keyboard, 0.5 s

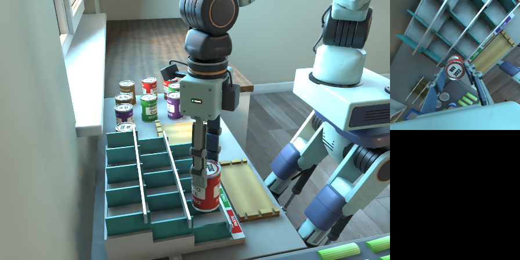R 22 356 506, 1 100 0, 38 0 93, 53. Base. Camera 1299, 0 48 88, 100 0 0

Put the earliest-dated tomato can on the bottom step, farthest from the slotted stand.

> f13 s2 k1 x13
